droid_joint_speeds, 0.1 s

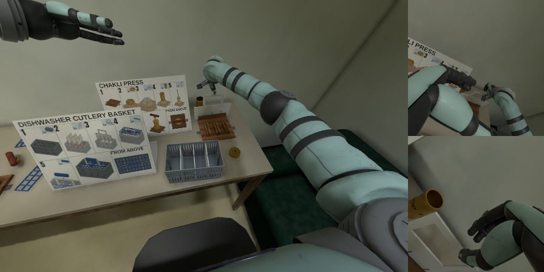R joints 82 28 -60 42 62 -73 52, 729 -206 1041, 8 -28 -96, 100 0 9, 21, tips 13 22 104, 18 56 105, 4 55 105. L joints 87 79 -45 118 110 -56 138, 459 89 1364, 7 -97 -22, -90 -16 40, 81, tips 13 10 103, 18 -89 104, 3 -89 105. Torso joints 310. Base. Head -12 46. Camera 104 -16 1435, 63 -14 -76, -21 -98 1

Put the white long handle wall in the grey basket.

[-0.09, -0.06, -0.03, -0.09, -0.10, 0.17, -0.02, 0.82, -0.005, 0.018, 0.010, 0.000, -0.026, 0.001, 0.000, -0.033, 0.001, 0.00, 0.00, 0.00, 0.00, 0.00, 0.00, 0.00, 0.00, 0.000, 0.000, 0.000, 0.000, 0.000, 0.000, 0.000, 0.000, 0.000, 0.000, 0.000, 0.000, 0.00, 0.00, 0.00]
